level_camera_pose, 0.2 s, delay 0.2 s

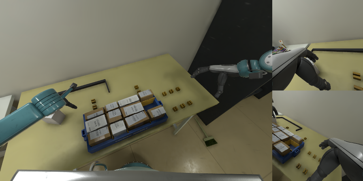R 318 394 338, -33 93 -18, -49 0 87, 96, tips 16 -21 118, 21 115 119, 4 116 120. L -352 480 290, 8 96 27, 94 2 -35, 84, tips 16 3 125, 21 -96 125, 4 -97 126. Base. Head 1 52. Camera 611, 0 79 62, 100 0 0
R580598334467593482451500587096t500500500i500500500m500500500 L412620322508596527594502465084t500500500i500500500m500500500 B500500500 E500500

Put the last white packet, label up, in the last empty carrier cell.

Rt499499500m500501500 L389620318507596527599498483084 E499500
